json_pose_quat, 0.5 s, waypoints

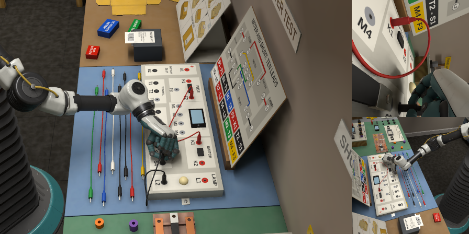R 225 -763 48, -57 -40 -72, 39 -90 19, 0, tips 15 38 106, 18 58 110, 7 45 63, -10 43 56, -22 42 51. Base. Camera -481 -1370 1131, 56 45 -69, 65 -76 3
{"arm": {"position": [0.225, -0.763, 0.048], "rotation": [0.163, 0.914, 0.153, -0.339], "gripper": 0.000, "thumb": [0.015, 0.038, 0.106], "index": [0.018, 0.058, 0.110], "middle": [0.007, 0.045, 0.063], "ring": [-0.010, 0.043, 0.056], "little": [-0.022, 0.042, 0.051]}, "base": [0.000, 0.000, 0.000]}

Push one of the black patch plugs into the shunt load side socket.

{"arm": {"position": [0.224, -0.764, 0.036], "rotation": [0.202, 0.890, 0.260, -0.317], "thumb": [0.022, 0.065, 0.084], "index": [0.025, 0.030, 0.086]}}
